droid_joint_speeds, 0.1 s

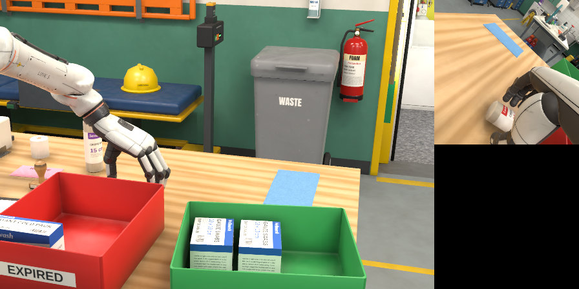R joints -87 42 74 -61 72 75, 215 700 45, 0 -1 -100, 98 20 -1, 71, tips 21 20 177, 30 113 178, 6 113 178, -18 114 173, -39 116 155. Torso joints 501. Camera 721 -496 615, -23 91 -34, 97 25 2

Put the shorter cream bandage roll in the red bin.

[0.00, 0.03, 0.03, 0.00, -0.06, 0.06, 0.55, 0.000, 0.000, 0.000, 0.000, 0.000, 0.000, 0.000, 0.000, 0.000, 0.000, 0.000, 0.000, 0.000, 0.000, 0.000, 0.000]
